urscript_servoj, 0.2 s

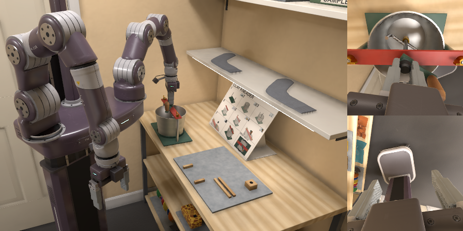R joints -10 4 49 112 0 15 10, 318 -144 259, 0 0 -100, 0 -100 0, 94. L joints 107 39 33 78 0 30 -59, -65 598 205, 0 0 -100, 75 -67 0, 21. Torso joints 866. Base. Camera 894 -563 882, -56 69 -45, 78 63 1
servoj([-0.1684, 0.0706, 0.8537, 1.9583, 0.0004, 0.2599, 0.1679]) # right
rq_move(0) # right
servoj([1.8678, 0.6856, 0.5801, 1.3543, 0.0002, 0.5222, -1.0252]) # left
rq_move(199) # left
set_torso([0.866])
set_base([0.000, 0.000, 0.0000])

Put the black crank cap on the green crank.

servoj([-0.1701, 0.0694, 0.8528, 1.9590, -0.0008, 0.2614, 0.1708]) # right
servoj([1.8667, 0.6912, 0.5820, 1.3520, -0.0003, 0.5179, -1.0238]) # left
rq_move(169) # left
